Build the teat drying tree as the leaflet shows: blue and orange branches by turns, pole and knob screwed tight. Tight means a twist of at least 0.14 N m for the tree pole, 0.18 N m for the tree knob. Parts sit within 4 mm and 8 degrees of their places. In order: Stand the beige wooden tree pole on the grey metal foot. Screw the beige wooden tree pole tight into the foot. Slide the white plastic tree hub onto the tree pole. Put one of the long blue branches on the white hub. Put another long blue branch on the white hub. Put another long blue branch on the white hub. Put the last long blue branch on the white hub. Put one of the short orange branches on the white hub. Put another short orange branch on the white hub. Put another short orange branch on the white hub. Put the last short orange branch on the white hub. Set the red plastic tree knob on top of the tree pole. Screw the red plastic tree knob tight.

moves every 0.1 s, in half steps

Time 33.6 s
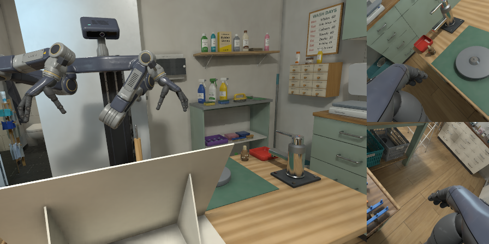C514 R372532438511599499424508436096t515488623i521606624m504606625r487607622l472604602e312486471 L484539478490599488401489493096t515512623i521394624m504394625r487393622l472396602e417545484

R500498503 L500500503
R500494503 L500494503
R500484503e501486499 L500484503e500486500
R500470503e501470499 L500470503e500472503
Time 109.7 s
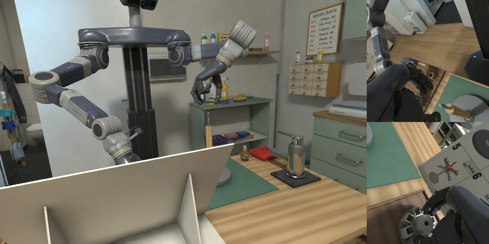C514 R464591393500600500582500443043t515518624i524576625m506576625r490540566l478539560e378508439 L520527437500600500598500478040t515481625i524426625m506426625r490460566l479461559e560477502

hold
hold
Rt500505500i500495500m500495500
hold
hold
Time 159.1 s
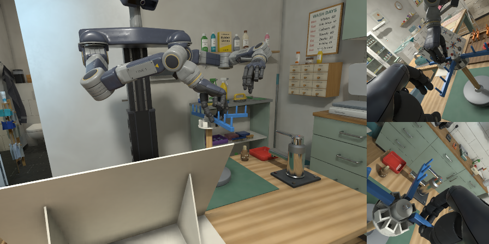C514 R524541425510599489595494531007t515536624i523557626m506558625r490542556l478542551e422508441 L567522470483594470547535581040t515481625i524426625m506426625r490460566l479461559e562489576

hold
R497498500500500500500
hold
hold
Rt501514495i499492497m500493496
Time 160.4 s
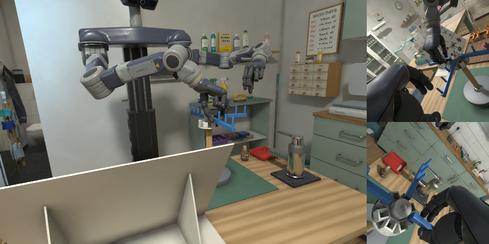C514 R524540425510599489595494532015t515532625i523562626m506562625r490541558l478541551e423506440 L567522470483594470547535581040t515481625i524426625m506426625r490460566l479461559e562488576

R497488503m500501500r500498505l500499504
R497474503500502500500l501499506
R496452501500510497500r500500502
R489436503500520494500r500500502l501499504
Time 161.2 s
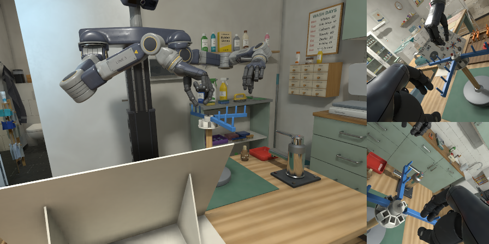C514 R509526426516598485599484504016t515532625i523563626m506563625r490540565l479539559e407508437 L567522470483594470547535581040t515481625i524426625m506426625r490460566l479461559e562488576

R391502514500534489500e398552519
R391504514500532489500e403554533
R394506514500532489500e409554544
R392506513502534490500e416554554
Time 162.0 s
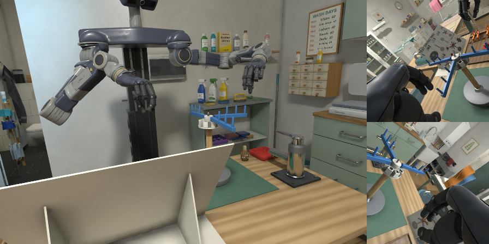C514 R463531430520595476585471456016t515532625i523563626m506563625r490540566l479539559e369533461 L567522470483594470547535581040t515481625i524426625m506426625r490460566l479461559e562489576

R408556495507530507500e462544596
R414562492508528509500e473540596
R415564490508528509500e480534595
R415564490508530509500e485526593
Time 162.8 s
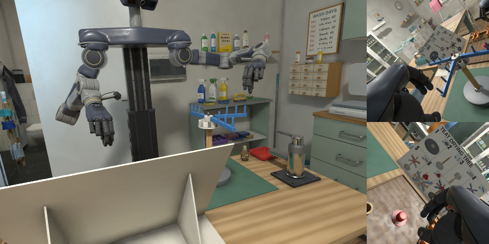C514 R426558425501598482559485421016t515532625i523563626m506563625r490540566l479539559e357543501 L567522470483594470547535581040t515481625i524426625m506426625r490460566l479461559e562489576

R414564489508530509500e426444516
R414564489507530507500e429440508
R417564489507528507500e438442502
R424564491506524506500e451444495
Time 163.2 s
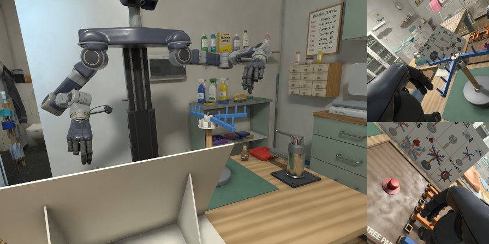C514 R408573423492599489541493409016t515532625i523563626m506563625r490540566l479539559e342531503 L567522470483594470547535581040t515481625i524426625m506426625r490460566l479461559e562489576

R441564494504516504500e461452491
R455562497503510503500e472462488
R472548497e480472486
R484532498e485478484
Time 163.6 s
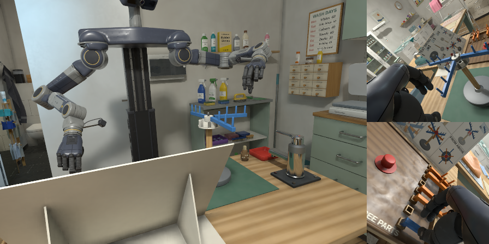C514 R399585422490599491535495406016t515532625i523563626m506563625r490540566l479539559e335522501 L567522470483594470547535581040t515481625i524426625m506426625r490460566l479461559e562488576

R493516501e492486489
R497504503
hold
R499498501
hold
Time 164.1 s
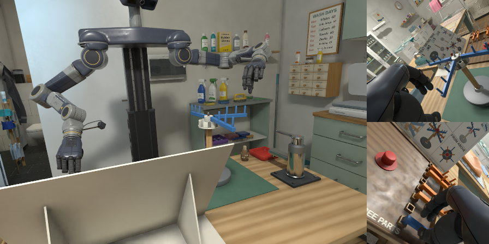C514 R399586422490599491535495407016t515532625i523563626m506563625r490540566l479539559e334520500 L567522470483594470547535581040t515481625i524426625m506426625r490460566l479461559e562488576

R499506501e499500496
R499514501e499498493
R499518501e499496490
R499520501e499496490
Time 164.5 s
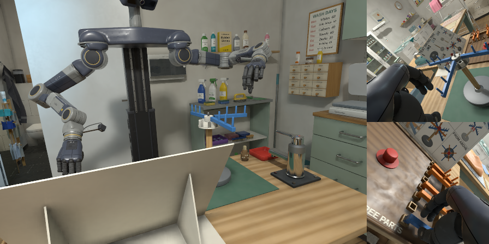C514 R399589422490599491535495406016t515532625i523563626m506563625r490540566l479539559e334520498 L567522470483594470547535581040t515481625i524426625m506426625r490460566l479461559e562488576

R499518501e501502496
R499512501e503504500
R500506503
hold
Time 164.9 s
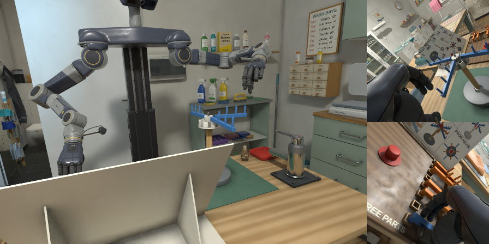C514 R399592422490599491535495406016t515532625i523563626m506563625r490540566l479539559e334520498 L567522470483594470547535581040t515481625i524426625m506426625r490460566l479461559e562488576

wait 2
Rt500506500i501493500m500495500
hold
Rt500506500i500493499m500495500
Rt500502499i499496499m500499500
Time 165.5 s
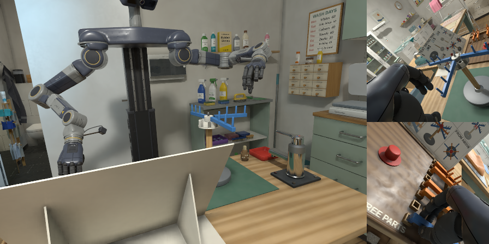C514 R399592422490599491535495407009t515534625i524558626m507559626r490540566l479539559e334520498 L567522470483594470547535581040t515481625i524426625m506426625r490460566l479461559e562488576

Rt501510497i499494498m500497498r500500499
Rt502518494i498491497m499493497r500500497l500500497
Rt502522491i498488495m499491495l501500497
Rm499491496r500500497
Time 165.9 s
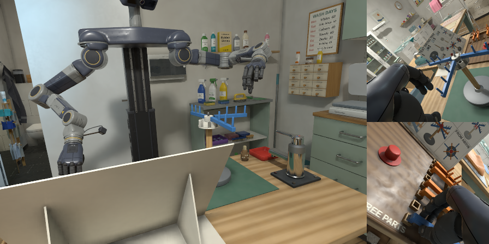C514 R399592422490599491535495407007t515536625i524557626m506558625r490540564l479539557e334520498 L567522470483594470547535581040t515481625i524426625m506426625r490460566l479461559e562488576

R499492501t503521492m499490496r500500497l501501498
R499480501i497488496l500500498
R499462501r500500497l500500498
R499442501r500500497l500500498
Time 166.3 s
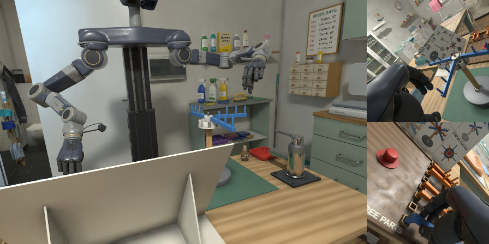C514 R399588422490599491535495406007t515536624i525557626m506558625r490540561l479540555e333518497 L567522470483594470547535581040t515481625i524426625m506426625r490460566l479461559e562488576

R511426503499500499500
R534416506497500494500r500501498l500501498
R556418509496500490500e505500473
R572428514494500489500e516516465
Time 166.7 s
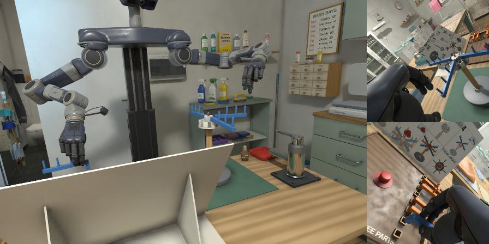C514 R406570423494599489535492407007t515536624i525556626m505558625r491540558l479541552e332515494 L567522470483594470547535581040t515481625i524426625m506426625r490460566l479461559e562488576

R582434515494498489500r499501499l500501499
R583434514494498489500
R580436514493500487500
R580436514493500487500r500501499
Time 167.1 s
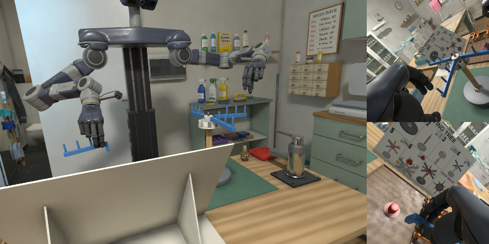C514 R424556425503599485534484407007t515536624i525556626m505558625r490541557l478542552e339522483 L567522470483594470547535581040t515481625i524426625m506426625r490460566l479461559e562488576

R582436515493500487500
R582436515492498489500e572528425
R583436514492498489500e580518419
R583438514494500489500e587512418
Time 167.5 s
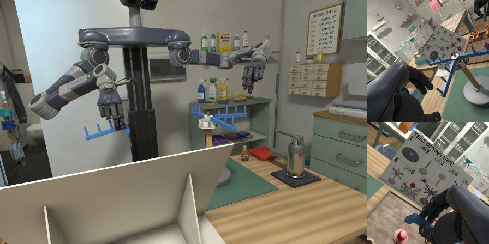C514 R443542428512597479533476409007t515536624i525556626m505558625r490542556l478542551e355529467 L567522470483594470547535581040t515481625i524426625m506426625r490460566l479461559e562488576

R585442512496500490500e600498416
R590450512e611484414
R597460511499500501500e627472418
R605472510503500509500e635462430
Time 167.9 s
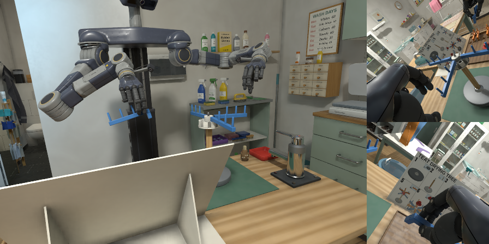C514 R463531430515596478532474409007t515536624i525556626m505558625r490542556l478542551e379526449 L567522470483594470547534581040t515481625i524426625m506426625r490460566l479461559e562488576

R607484510507500513500e638456447
R610492510507500516500e635454466
R609496508508502517500e630452482
R607498507508502520500e626450497
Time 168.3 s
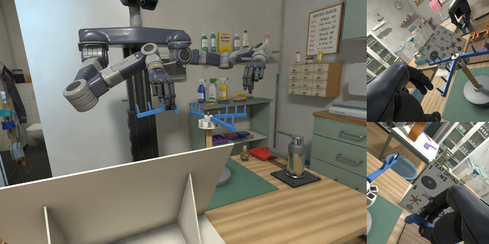C514 R487529431503599484534484407007t515536624i525556626m505558625r490542556l478542551e409515441 L567522470483594470547535581040t515481625i524426625m506426625r490460566l479461559e562488576

R603502508510500519500e614454511
R595508508507500516500e599462521
R566516505506500511500e569474519
R533524502i497488495m500491495r500501499
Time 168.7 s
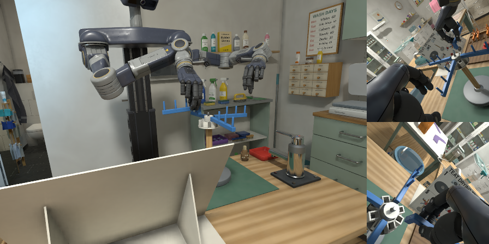C514 R507531433490599490534494406007t515536624i525556626m505558625r490542556l478542551e431507444 L567522470483594470547535581040t515481625i524426625m506426625r490460566l479461559e562488576

R506522500
hold
hold
hold
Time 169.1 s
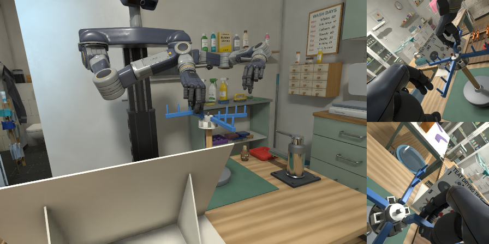C514 R508534433490599490534494406006t514535624i524556626m506558625r490543556l478542551e431508445 L567522470483594470547535581040t515481625i524426625m506426625r490460566l479461559e562488576

hold
R500504500499506501500
R500506500500512503500
R497506500500510503500
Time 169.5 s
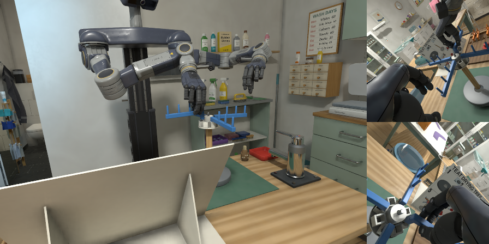C514 R509535433488599491530495405006t514535624i524556626m506558625r490543556l478542551e433508446 L567522470483594470547535581040t515481625i524426625m506426625r490460566l479461559e562488576

R496504501
R496504501
R496504501
R497506500
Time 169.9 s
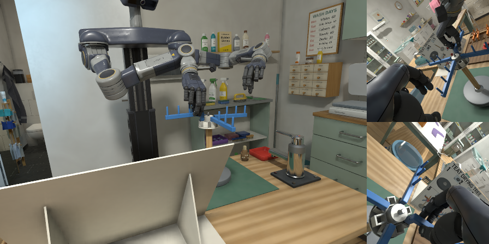C514 R508536433488599491529495404006t514535624i524556626m506558625r490543556l478542551e433508446 L567522470483594470547535581040t515481625i524426625m506426625r490460566l479461559e562488576

R499508501
hold
hold
hold
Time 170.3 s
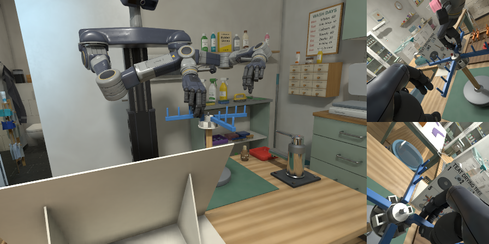C514 R508537433488599491529495404006t514535624i524556626m506558625r490543556l478542551e433509446 L567522470483594470547535581040t515481625i524426625m506426625r490460566l479461559e562488576

R496504501
R494510503500500497500
R496514501
R496514501
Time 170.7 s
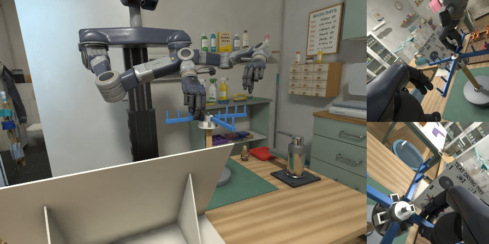C514 R508540433489599491529495404006t514535624i524556626m506558625r490543556l478542551e432511446 L567522470483594470547535581040t515481625i524426625m506426625r490460566l479461559e562488576

hold
hold
hold
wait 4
Rt502511497i498494498m500495498
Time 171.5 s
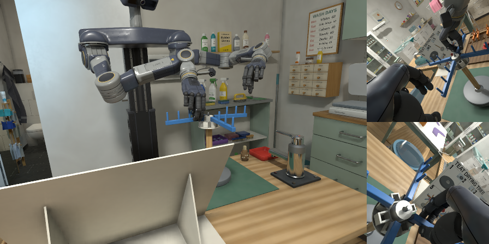C514 R508541433489599491528494404007t514535624i524556626m506558625r490543556l478542551e431511447 L567522470483594470547535581040t515481625i524426625m506426625r490460566l479461559e562488576

Rt501500500i500499500m500499500
R496498501t500499500i500502500m500502500
Rt500498500i500503500m500503500
Rt500497500i500504500m500504500
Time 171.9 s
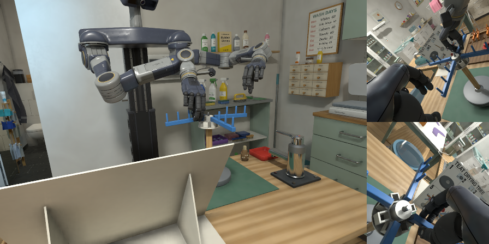C514 R508540433489599491528494404012t514533625i524559626m506560625r490543556l478542551e431511446 L567522470483594470547535581040t515481625i524426625m506426625r490460566l479461559e562488576

Ri500503500m500503500
Ri500504500m500501500r500499502l500499502
Rr500499504l501497503
Rt500501499i499501499r500497505l500498505
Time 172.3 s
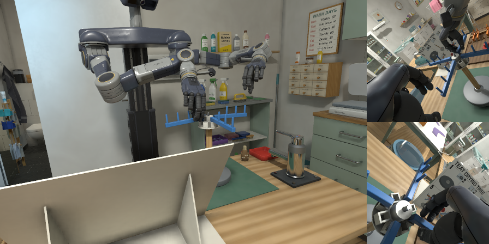C514 R508540433489599491528494404017t514530625i524563626m506562625r490542559l479539554e431511446 L567522470483594470547535581040t515481625i524426625m506426625r490460566l479461559e562488576

Rr500499506l500499503
R497492500l500500502
R497482503r500500504l501500502
R496462501499500496500
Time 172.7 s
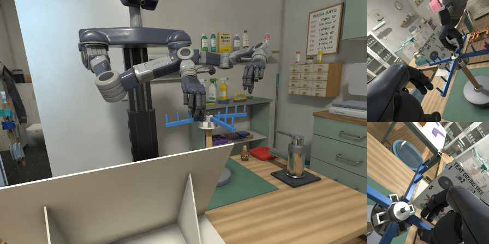C514 R508538433489599491528494404015t515532624i523562625m506562625r490540564l479539557e432510446 L567522470483594470547535581040t515481625i524426625m506426625r490460566l479461559e562488576

R493438501496498490500r500500502e496476487
R473434487490498484500l500500502
R441454465488496479500
R416480448488496479500
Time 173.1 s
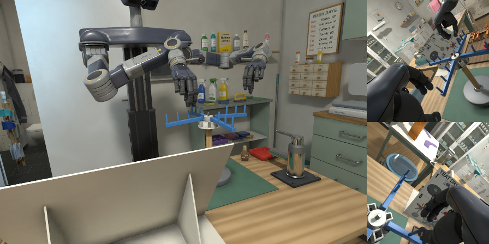C514 R501527427503599483529483406015t515532624i523562625m506562625r490540566l479539559e424509442 L567522471483594470547535581040t515481625i524426625m506426625r490460566l479461559e562488576

R406496441488496479500e380538483
R405504439489496480500e373538496
R406508441489496483500e374542514
R409516444490496487500e382542528
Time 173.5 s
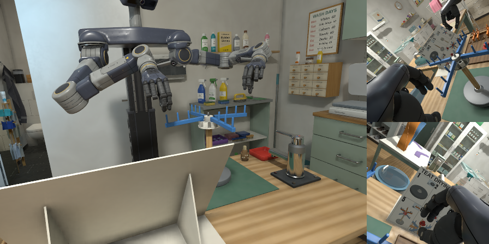C514 R481528413517595475529471409015t515532624i523562625m506562625r490540566l479539559e396518441 L567522470483594470547535581040t515481625i524426625m506426625r490460566l479461559e562488576

R413530445496498493500e393538537
R416544448500500500500e412530541
R421554451504500507500e426522539
R423560452507500510500e440516536
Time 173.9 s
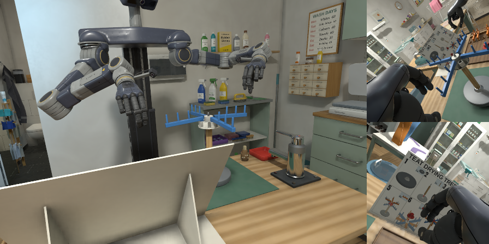C514 R463538402515596476530472409015t515532624i523562625m506562625r490540566l479539559e376525450 L567522470483594470547535581040t515481625i524426625m506426625r490460566l479461559e562488576

R424562454507500513500e449512533
R426564455507500513500e456508529
R426564455507500513500e460504525
R424564454507500513500e466500522
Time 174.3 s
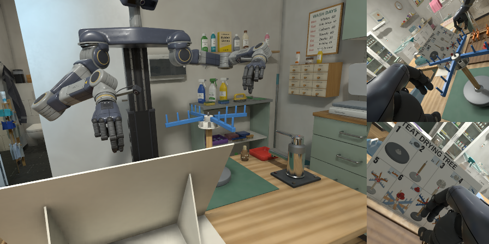C514 R447552392506598482533481407015t515532624i523562625m506562625r490540566l479539559e366527456 L567522470483594470547535581040t515481625i524426625m506426625r490460566l479461559e562489576

R426564455507500513500e472496517
R426562455508500511500
R426562455507500513500
R427564454507500513500
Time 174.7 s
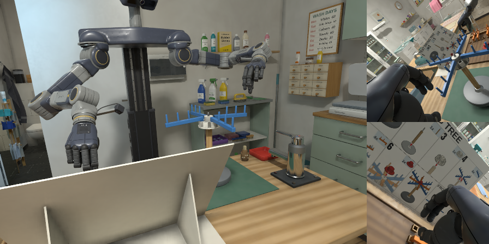C514 R430567382496599487534489407015t515532624i523562625m506562625r490540566l479539559e360526460 L567522470483594470547535581040t515481625i524426625m506426625r490460566l479461559e562489576

R430564457506500511500
R438564462506500509500e494494500
R451566473503500506500
R466556483500500503500
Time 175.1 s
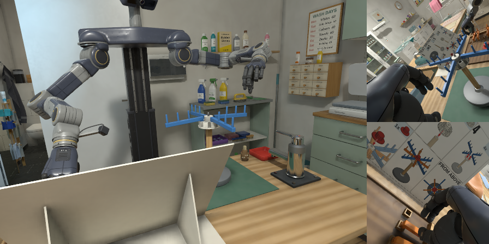C514 R418581374491599491535495406015t514532624i523562625m506562625r490540566l479539559e359526460 L567522470483594470547535581040t515481625i524426625m506426625r490460566l479461559e562488576

R480542491
R490524496
R497510500
hold
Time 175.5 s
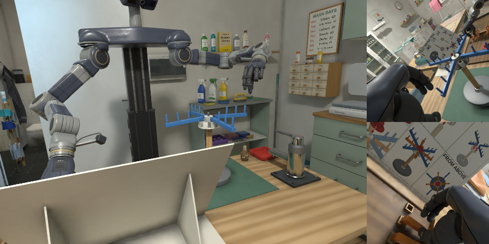C514 R417586373490599491535495406015t515532624i523562625m506562625r490540566l479539559e360527461 L567522470483594470547535581040t515481625i524426625m506426625r490460566l479461559e562488576

hold
hold
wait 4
R500508503
R500516503
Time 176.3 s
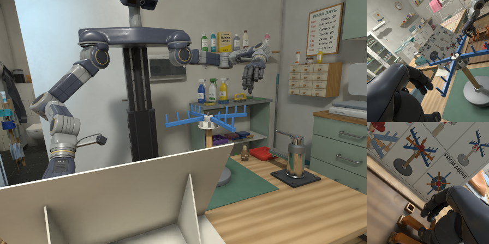C514 R417587373490599491535495406015t515532624i523562625m506562625r490540566l479539559e360528461 L567522470483594470547535581040t515481625i524426625m506426625r490460566l479461559e562488576

R499520504e503502497
R497520503
R497516500
R500512503
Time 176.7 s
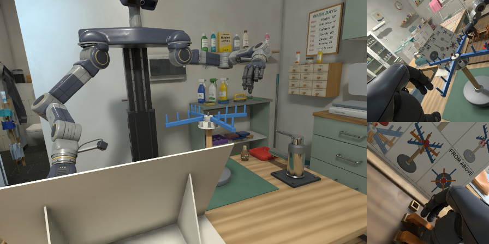C514 R417591373490599491535495406015t515532624i523562625m506562625r490540566l479539559e361529461 L567522470483594470547535581040t515481625i524426625m506426625r490460566l479461559e562489576

R499506501
hold
R499498501
hold
Rt500503500i500497500m500496500
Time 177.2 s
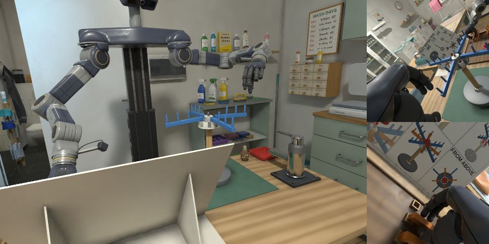C514 R417592373490599491535495406015t515532624i523562625m506562625r490540566l479539559e361529462 L567522470483594470547535581040t515481625i524426625m506426625r490460566l479461559e562489576

Rt500504500i500496500m500495500
Rm500495500
Rt500499500i500496500m500499500
Ri500496500
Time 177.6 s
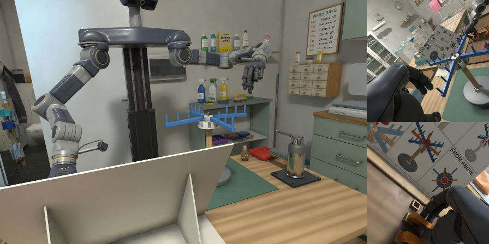C514 R417592374490599491535495406010t515533624i523559625m506558626r490540566l479539559e361529462 L567522470483594470547535581040t515481625i524426625m506426625r490460566l479461559e562489576

Rt501503499i500499500m500498499
Rt502512497i499498499m500494498r500500498l500500499
Rt502519494i499494497m499491496r500500497l501500497
R499498501t502520493i499492497m499490496
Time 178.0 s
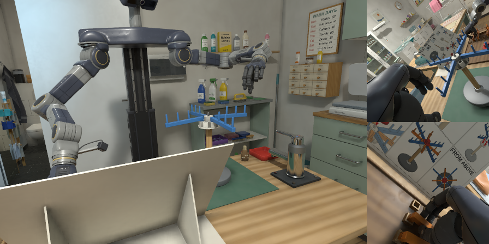C514 R417592374490599491535495406008t515535624i523558625m506557625r490540564l479539558e361529462 L567522470483594470547535581040t515481625i524426625m506426625r490460566l479461559e562489576

R499488501i499491496m499490495r500500497l501501497
R499472501r500500497l501501498
R499452501l500500498
R501436504i498492497r500500497l500500498
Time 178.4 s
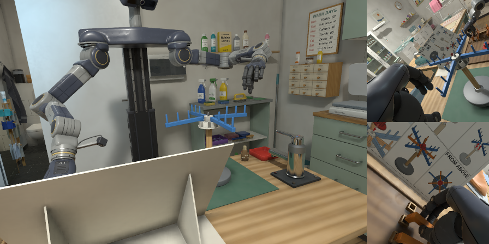C514 R417586374490599491535495406007t515535624i524557625m506557625r490540561l479540555e360528461 L567522470483594470547535581040t515481625i524426625m506426625r490460566l479461559e562489576

R514422511499496499500e482474490
R529414522496492496500r500501497l500501498e482474490
R545418534494488494500
R557426545493484493500
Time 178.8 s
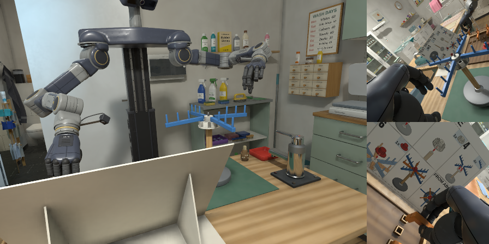C514 R423569378494599487540491409007t515535624i523558625m506557625r490541558l479540553e356523460 L567522470483594470547535581040t515481625i524426625m506426625r490460566l479461559e562489576

R562430546493484493500t501518493r499501498l500501499
R562430546493484493500e502488490
R563430545492482491500e503486486
R563432545493482490500e506488483
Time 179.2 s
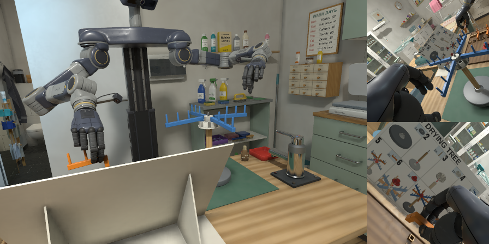C514 R438553387501598481550483415007t515536624i523558625m506557625r490542556l478541551e356522459 L567522470483594470547535581040t515481625i524426625m506426625r490460566l479461559e562488576

R562432546493484490500e512486478
R562430546493484493500
R560430545493484493500
R560432545492484491500
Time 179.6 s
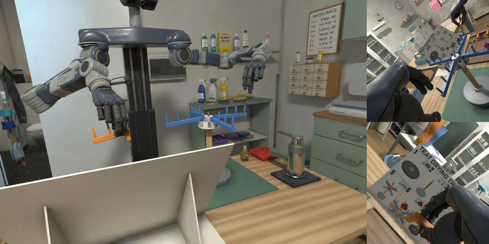C514 R452538397510597476559475423007t515536624i523558625m506557625r490542556l478541551e359518453 L567522470483594470547535581040t515481625i524426625m506426625r490460566l479461559e562489576

R563434545492482491500
R567436546494482494500e534470461
R574448545497482497500e549462453
R581458543499482501500e564464451
